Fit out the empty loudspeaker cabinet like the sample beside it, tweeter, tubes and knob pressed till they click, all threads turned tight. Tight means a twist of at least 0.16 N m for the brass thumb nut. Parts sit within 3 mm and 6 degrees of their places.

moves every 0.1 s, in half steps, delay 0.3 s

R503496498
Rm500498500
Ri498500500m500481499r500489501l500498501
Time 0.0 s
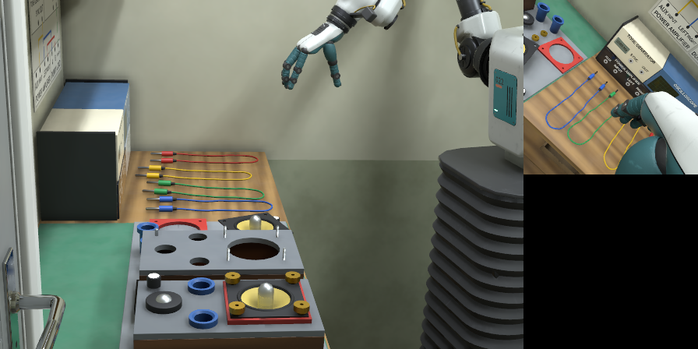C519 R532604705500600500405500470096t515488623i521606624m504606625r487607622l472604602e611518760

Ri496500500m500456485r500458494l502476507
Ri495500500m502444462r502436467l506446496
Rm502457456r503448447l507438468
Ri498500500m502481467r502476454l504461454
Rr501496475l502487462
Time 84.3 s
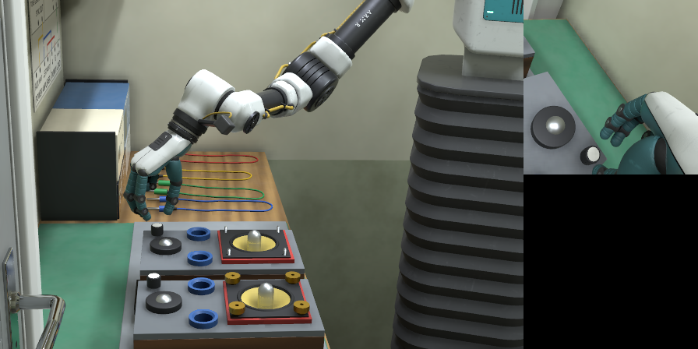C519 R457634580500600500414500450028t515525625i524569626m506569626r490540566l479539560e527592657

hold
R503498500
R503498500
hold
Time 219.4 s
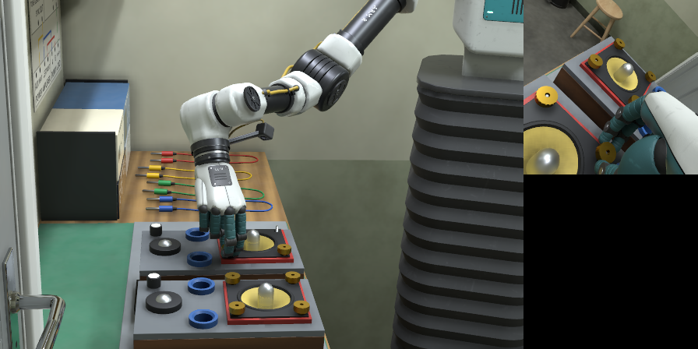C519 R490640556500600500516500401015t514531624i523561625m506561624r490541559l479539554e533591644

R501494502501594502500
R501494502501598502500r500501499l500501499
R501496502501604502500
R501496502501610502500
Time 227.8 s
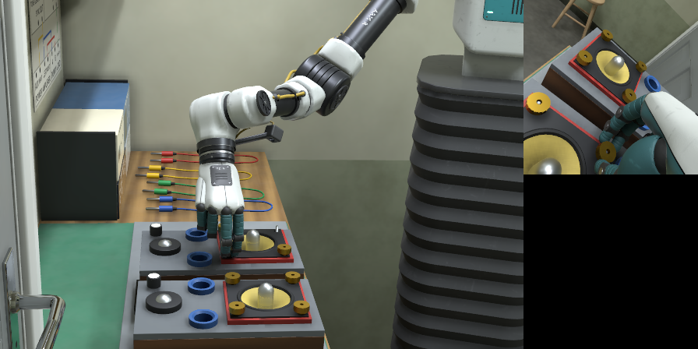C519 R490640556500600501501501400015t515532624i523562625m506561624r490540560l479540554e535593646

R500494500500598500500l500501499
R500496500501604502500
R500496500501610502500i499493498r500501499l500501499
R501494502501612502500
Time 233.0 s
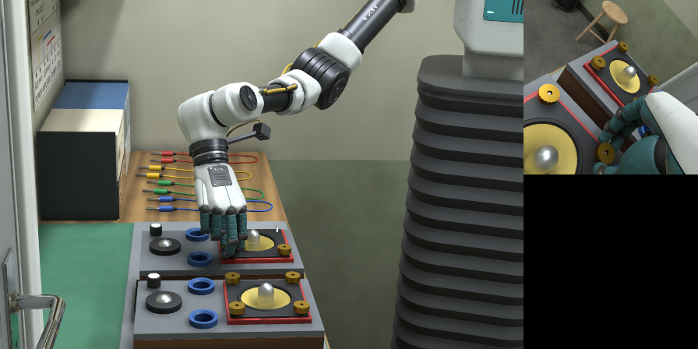C519 R490640556500600500530500405018t515528625i523562625m506561625r490540566l479539560e531587640

R503496500498592501500r500500497
R503496500498598501500i499493498
R501496502501602502500t502513496r500500497l500500498
R501496502503608500500l500500498
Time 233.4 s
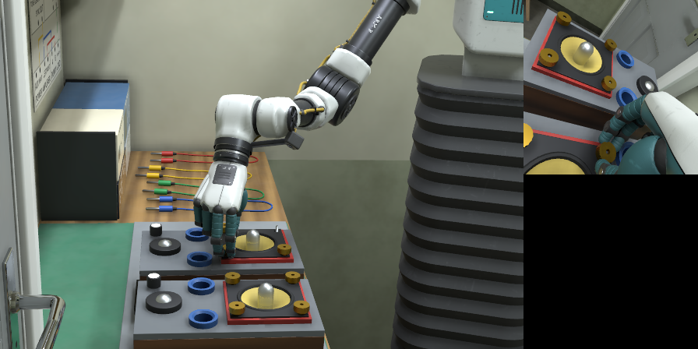C519 R490640556501600500461500408014t515532623i524561625m506561625r490540562l479539556e542598646

R501496502501612502500
R501496502501610502500t501512496m500493497r500500498l500500498
R501494502501582502500t501506498i499497499m500497499r500500499l500500499
R501494502501544502500t500501500i500501500m500501500r500500501l500500501
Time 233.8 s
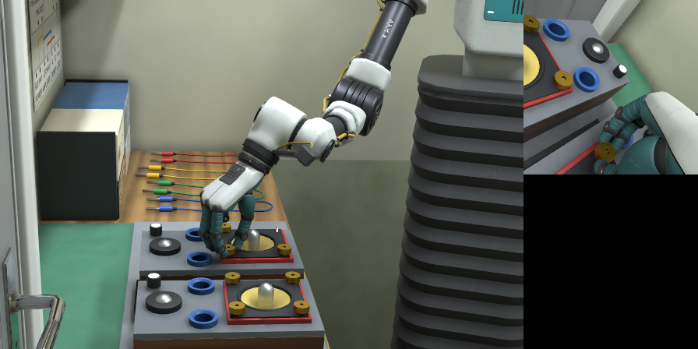C519 R490640556501600500408501461014t515532624i524561625m505560624r490540559l479539553e553598634

R501496502500486500500t500498500i500503500m500503500
R501496502500430500500t501497500i500505500m500505500
R501496502498398501500t501497500
R502496503498390501500t500498500i500503500
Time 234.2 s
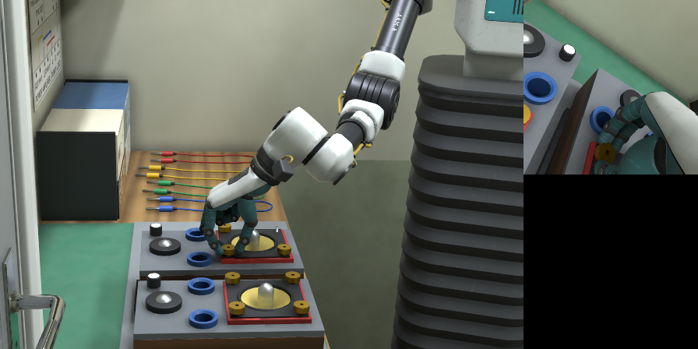C519 R490640556500600500400500507016t515530624i524562625m505561625r491540559l479539553e555593627

R503496500500392500500m500503500r500500501l500500501
R503496498500398500500i500502500m500503500r500500502l500500503
R503494498499400498500l500500504
R504494499499404498500t500499500m501502500r500500502
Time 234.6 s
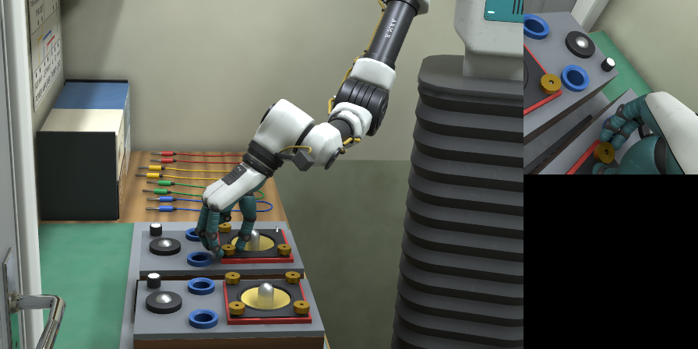C519 R489640557500600500420500440023t515527624i524566625m505565625r490540560l479539554e548600642

R506494501497406500500t499501501i500500501m501499501r500501505l500500503
R504494502497410500500t499504501i500497501m501496501
R503496500499410498500
R503496500499418498500t500505500i500494500m500495500
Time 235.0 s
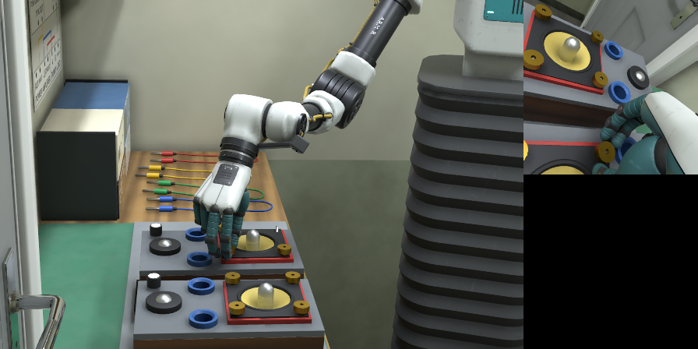C519 R490640556500600501471501404026t516527624i524568625m506568625r491540562l478539557e539596646

R504496499499452498500t500504499i500497499m500497499
R503496500499482498500t500509497i499496498m500496498r499500498l501500499
Rt501515495i499494498m499494497r499500497l501500497
Rt501518494i499493498m499493497
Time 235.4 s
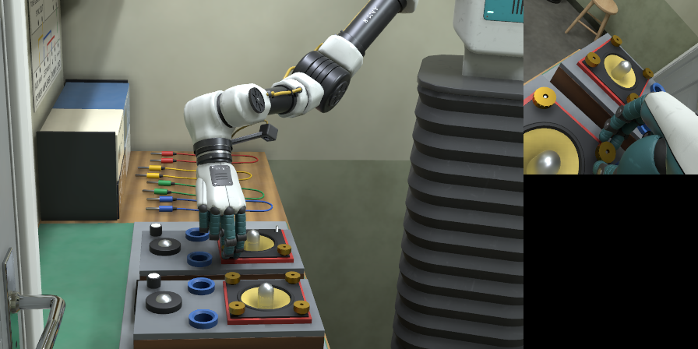C519 R490640556499600500533501406019t516530625i524564626m507564626r491540566l478539559e531586639

R504494502500508500500r500500497
R503496500500538500500t501516495i499492498r500500497l501501498
R504494499498570501500l501501498
R506494501498584501500r500500497l500500498
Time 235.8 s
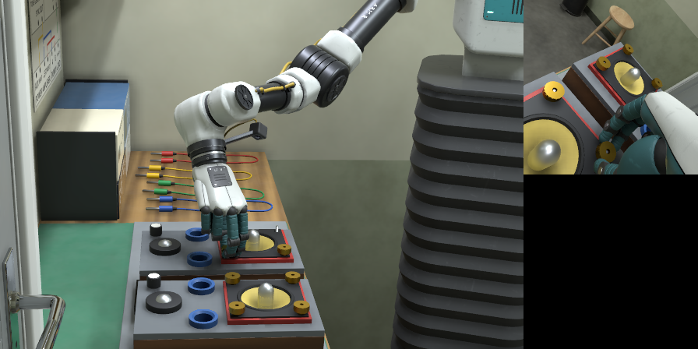C519 R490640556500600500540500408015t515532624i524563625m506561625r490540563l479539557e530584637

R503496500498588501500l500500498
R502496499500590500500t503516495r500501497l500500498
R502496499500592500500
R502496499500598500500r500501498l500501498
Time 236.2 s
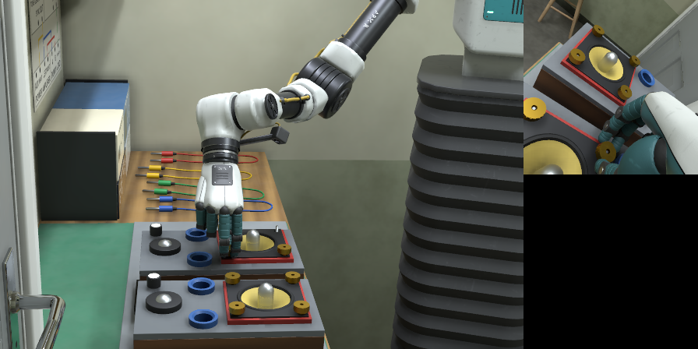C519 R490640556500600500492500400014t514532624i524562625m506561625r490540560l479540554e536595647

R500496500501602502500
R500496500501610502500r500501498
R500496500501612502500
R501496502501612502500t502515495i498494498m500495498l500501499
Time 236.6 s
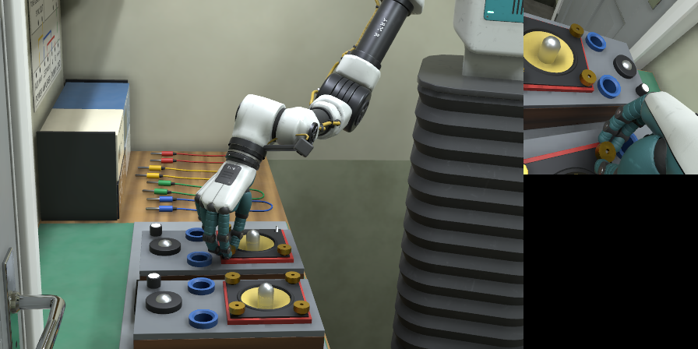C519 R490640556501600500437501422014t515532624i524562625m506561625r490541558l479540552e545599645

R501494502502582503500t501507498i499497499m500498499
R500494503502540503500t500499500i500501500m500501500r500499501l500500501
R500496503501480502500t500498500i501503500m500503500l500499501
R500496503502426499500t501496500i501505500m500505500
